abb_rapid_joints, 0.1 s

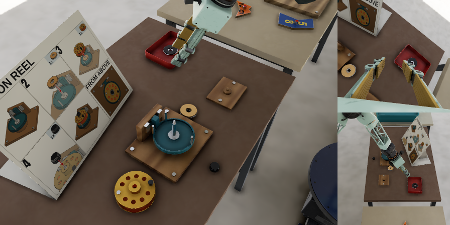R joints 66 45 112 -122 4 -67, 361 -797 98, 12 -42 -90, -86 -50 12, 66. Torso joints 155. Camera 1066 -367 760, -54 -36 -76, -56 83 1
MoveAbsJ [66.0,44.6,112.0,-121.7,4.4,-66.5], vmax, fine, tool0;
g_MoveTo 65.8;
Set_torso [155.3];

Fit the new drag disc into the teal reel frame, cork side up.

MoveAbsJ [66.7,44.3,111.3,-125.5,-0.9,-71.0], vmax, fine, tool0;
